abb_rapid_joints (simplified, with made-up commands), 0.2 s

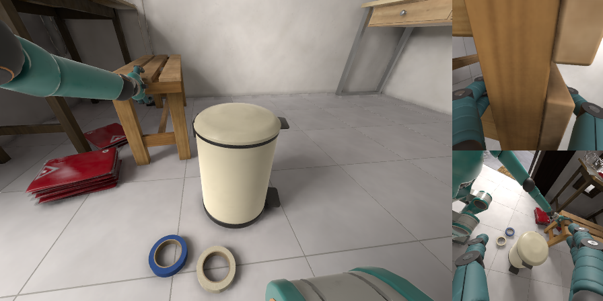R joints 49 80 50 115 135 -95 33, 442 -276 738, 12 82 -55, 90 14 41, 126, tips 0 -75 146, 12 74 147, -12 74 147. L joints 106 27 -48 20 -65 -15 -53, 962 178 390, 98 -4 -20, 20 -2 98, 90, tips 0 55 146, 12 -52 146, -12 -52 147. Torso joints 18. Camera 187 -16 560, 81 -15 -56, -19 -98 0
T_ROB_R: MoveAbsJ [49.2,80.0,50.4,115.2,134.8,-95.2,33.2], v10, fine, tool0;
T_ROB_R: g_MoveTo 126.1;
T_ROB_R: Set_thumb [0.0,-74.9,145.6];
T_ROB_R: Set_index [11.5,73.6,146.7];
T_ROB_R: Set_middle [-11.5,73.6,146.7];
T_ROB_L: MoveAbsJ [106.0,26.7,-48.5,20.3,-65.1,-14.8,-53.0], v10, fine, tool0;
T_ROB_L: g_MoveTo 89.8;
T_ROB_L: Set_thumb [0.0,54.5,145.6];
T_ROB_L: Set_index [11.5,-52.3,146.3];
T_ROB_L: Set_middle [-11.5,-52.4,147.0];
Set_torso [18.1];

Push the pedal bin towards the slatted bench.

T_ROB_R: MoveAbsJ [47.7,78.2,50.6,116.1,133.0,-94.9,33.6], v40, fine, tool0;
T_ROB_R: g_MoveTo 124.3;
T_ROB_R: Set_thumb [0.0,-70.9,146.6];
T_ROB_R: Set_index [11.5,70.6,147.7];
T_ROB_R: Set_middle [-11.5,70.6,147.7];
T_ROB_L: MoveAbsJ [100.7,31.3,-45.6,34.6,-46.2,-18.9,-74.7], v300, fine, tool0;
T_ROB_L: g_MoveTo 90.1;
T_ROB_L: Set_thumb [0.0,54.3,145.7];
T_ROB_L: Set_index [11.5,-52.7,146.2];
T_ROB_L: Set_middle [-11.5,-52.2,146.8];
